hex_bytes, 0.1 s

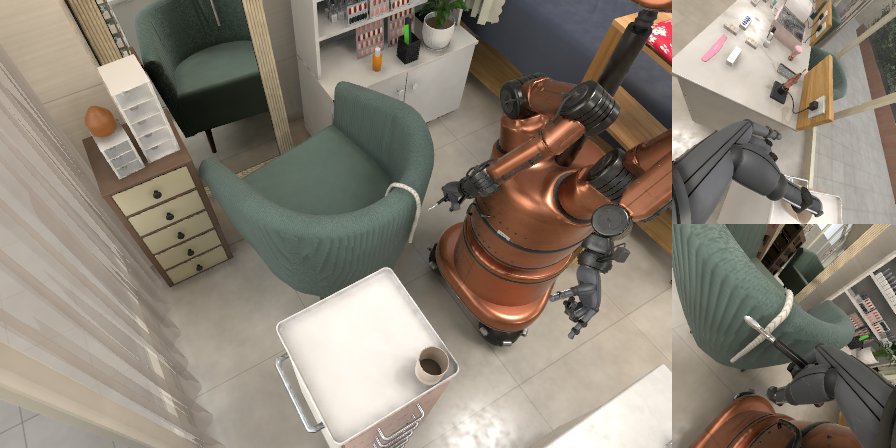R 322 1208 841, 5 99 -15, -51 16 85, 0, tips 12 30 105, 19 38 44, 4 37 42, -10 36 44. L 441 922 364, -84 20 -51, -49 -68 54, 61, tips 13 11 103, 13 -89 104, 5 -36 62, -8 -34 56. Camera 1971, -2 84 54, 100 3 0

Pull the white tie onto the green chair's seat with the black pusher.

76C87982C79A7B57F0FED8008008008008008008008008008008008008008008008008008003E1800800800800800800800800800800800800
